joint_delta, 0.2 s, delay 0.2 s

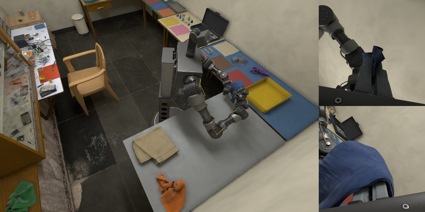R joints 34 29 -23 110 -51 17 168, 507 -52 1076, 12 99 7, 38 -11 92, 4. L joints 37 20 -58 85 -29 29 34, 499 -74 919, 2 -99 10, 100 2 4, 4. Torso joints 732. Base. Camera -115 -977 2038, -3 56 -83, 100 7 1

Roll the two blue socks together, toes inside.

R502501499502499498498499 L618513443422429581439499 B500500500
